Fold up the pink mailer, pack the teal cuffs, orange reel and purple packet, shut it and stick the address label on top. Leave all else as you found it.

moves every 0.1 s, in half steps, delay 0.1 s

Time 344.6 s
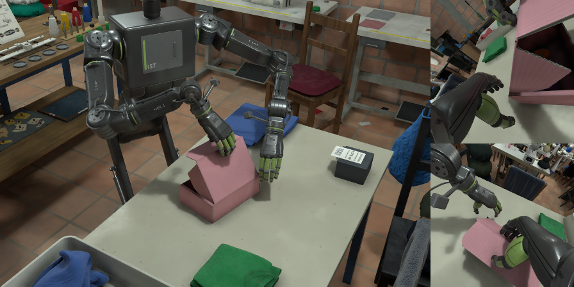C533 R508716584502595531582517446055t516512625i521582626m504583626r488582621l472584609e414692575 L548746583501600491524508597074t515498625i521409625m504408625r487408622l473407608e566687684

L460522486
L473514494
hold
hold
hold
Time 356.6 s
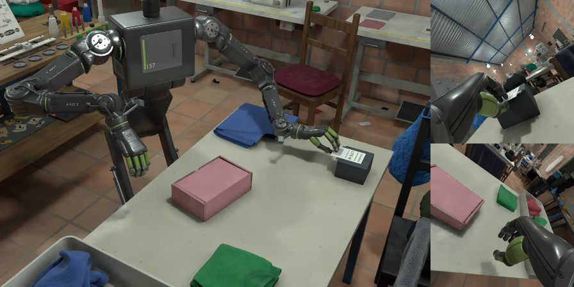C533 R442724558500600500571500430030t515524625i521569625m504570625r488570622l473572609e349679588 L617746623571557459447582522004t515465625i521446625m504446626r487448622l473444609e552709716

Lt501489497i499503498m500504498r500501500l500504500
Lt502483494i499505497m500505498
Lt502482493i499506497m500506497r501503499
Lt502483494i500506498m500507497
L502502501r501504498
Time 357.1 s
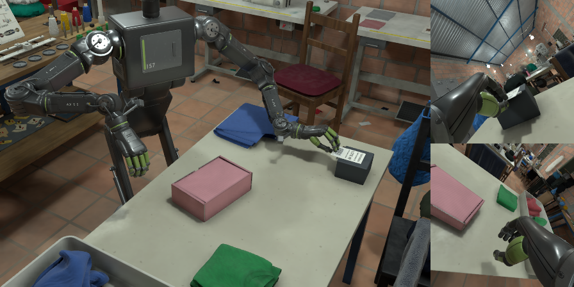C533 R442724558500600500571500430030t515524625i521569625m504570625r488570622l473572609e349679588 L617746623572557460448582522000t515462624i520449624m504445626r487447622l473450609e552709716

Lt502485495m501508497
hold
L502504501r500503499
hold
hold
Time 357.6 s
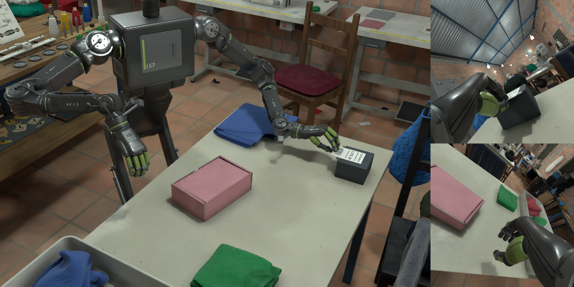C533 R442723558500600500571500430030t515524625i521569625m504570625r488570622l473572609e349679588 L617746623572556460448582522000t516462624i521449624m504446626r487448622l473450609e552709716

L503502499
L503492499
L505480499
L508472498
L509466496i499507497r501504498l500501500
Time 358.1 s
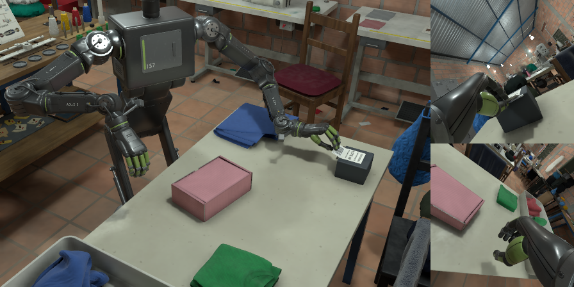C533 R442724558500600500571500430030t515524625i521569625m504570625r488570622l473572609e349679588 L618743623572557460447582523000t515460624i521449624m504448626r487448622l473450609e553709716

L512460495
L512454495
L513450494t501487495r500500501e520476502
L516444493
L512436495
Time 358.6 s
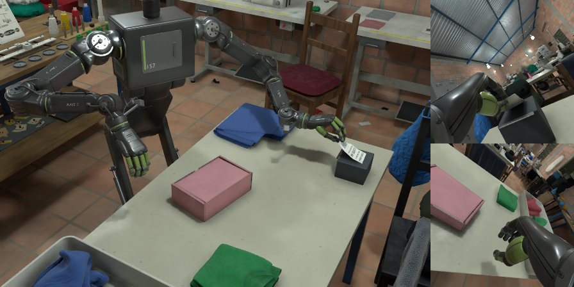C533 R443724558500600500571500430030t515524625i521569625m504570625r488570622l473572609e349679588 L622732621571557460447582522000t515459623i521449625m504448625r488451621l473451609e557704717

L506428497r500501499
L499434502
L495442504
L495466504
L497486501
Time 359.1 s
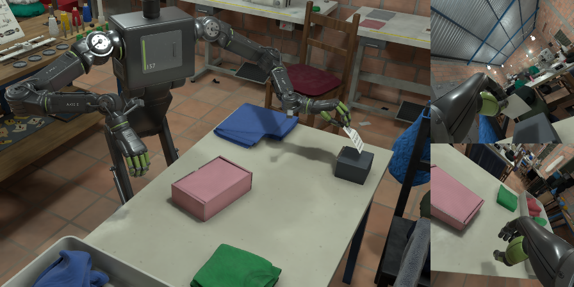C533 R443723558500600500571500430030t515524625i521569625m504570625r488570622l473572609e349679588 L622716620571557459447582522000t515459623i521449625m504448625r488452620l473451609e561697720

hold
L499498502
L495498501
R503498502500496500500 L473496494500502500500
R511500502499492502500 L448498486500504500500e497504498
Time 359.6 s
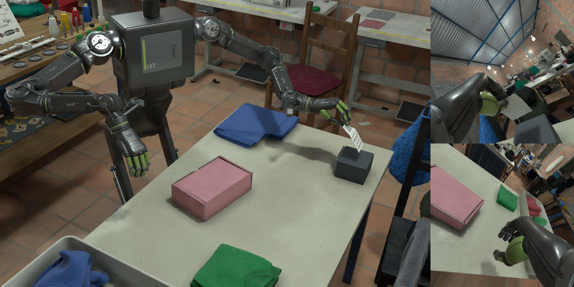C533 R443724558500600500571500430030t515524625i521569625m504570625r488570622l473572609e349679588 L622715620571557460447582522000t515459623i521449625m504448625r488452620l473451609e561696720

R516500500501488503500 L424498479500506500500e494512494
R519502499501486503500 L408498472500506500500e490522490
R523504500502482501500 L397500471500506500500e485532482
R526502499502480501500 L397496471501506498500e482534478
R528502500502480504500 L399498472500506500500e480538475
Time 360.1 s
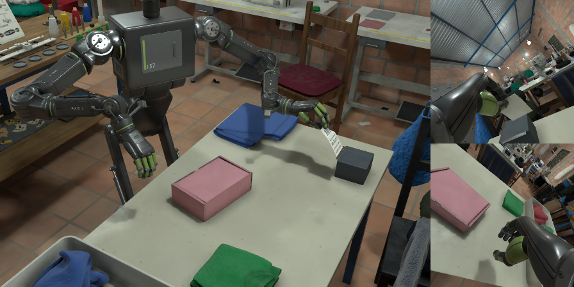C533 R448724558498600501580502440030t515524625i521569625m504570625r488570622l473572609e353681585 L599715613569557456448582525000t515459623i521449625m504448625r488452620l473451609e559701718

R530500501501480503500 L398498469500506500500e476542470
R530502501501480503500 L398498469500508500500e472544465
R530502501501478503500 L399496472498508499500t500488496i499509497m500506497e469542461
R527502502501478503500 L397498471498506499500e467544458
R527502502501480503500 L397498471500506500500
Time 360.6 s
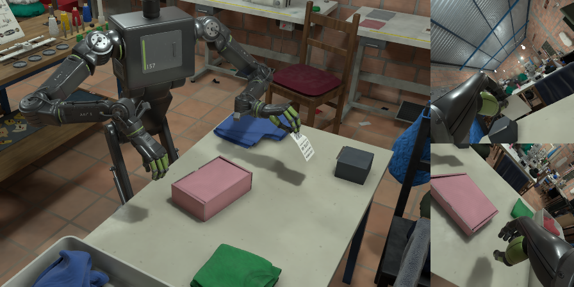C533 R456726557495600502590505457030t515524625i521569625m504570625r488570622l473572609e361684581 L571715605567557452450582528000t515459624i520448625m504448625r488452620l473451609e552712710

R530502501501480503500 L399498472500508500500
R531502502502478504500 L397498471500508500500
R530500501502480504500 L400498470500506500500e452534447
R530502501501480503500 L400498470500506500500e450530446
R528502500501480503500 L400498470500508500500e447528449
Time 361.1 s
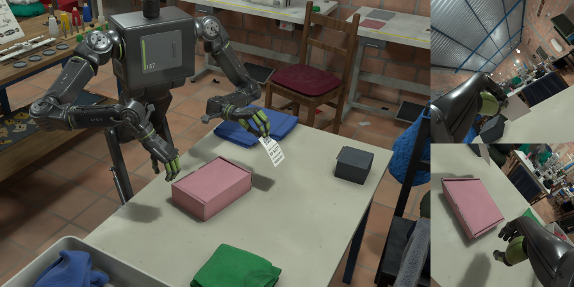C533 R463726557492600502596509474030t515524625i521569625m504570625r488570622l473572609e371686577 L546716597564557448452582531000t515459624i520449625m504448625r488452620l473451609e539723696

R529502503502478501500 L397498471500508500500e442526448
R529502503502478501500 L399498472500506500500e439522449
R530502501501480503500 L400498473500506500500e437518450
R531502502501480503500 L400498473500508500500e436514451
R530500504501480503500 L403500472499508502500e436508454
